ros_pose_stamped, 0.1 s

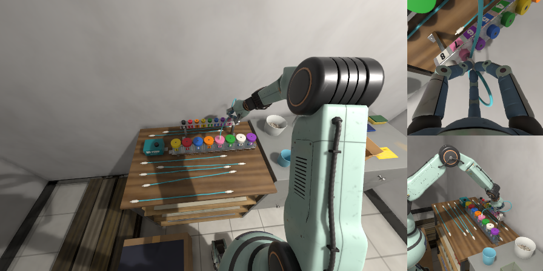R 658 -24 1000, 54 30 -79, 69 38 62, 6, tips 0 -14 147, 9 2 144, -10 2 144. Base. Head -6 50. Camera 46 202 1552, 64 -7 -77, -11 -99 0
pose: {position: {x: 0.6584, y: -0.0243, z: 1.0002}, orientation: {x: 0.478, y: 0.816, z: 0.282, w: 0.163}}
gripper: {position: 0.0063}
thumb: {thumb_x: 0.0000, thumb_y: -0.0145, thumb_z: 0.1470}
index: {index_x: 0.0088, index_y: 0.0020, index_z: 0.1440}
middle: {middle_x: -0.0097, middle_y: 0.0021, middle_z: 0.1443}
base: {forward: 0.0000, left: 0.0000, turn_left: 0.000}
head: {pan: -0.105, tilt: 0.872}

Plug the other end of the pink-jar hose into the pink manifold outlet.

pose: {position: {x: 0.6584, y: -0.0243, z: 0.9952}, orientation: {x: 0.478, y: 0.816, z: 0.281, w: 0.163}}
gripper: {position: 0.0000}
thumb: {thumb_x: 0.0000, thumb_y: -0.0115, thumb_z: 0.1450}
index: {index_x: -0.0059, index_y: -0.0011, index_z: 0.1361}
middle: {middle_x: 0.0028, middle_y: 0.0009, middle_z: 0.1384}
base: {forward: -0.0001, left: 0.0000, turn_left: 0.000}
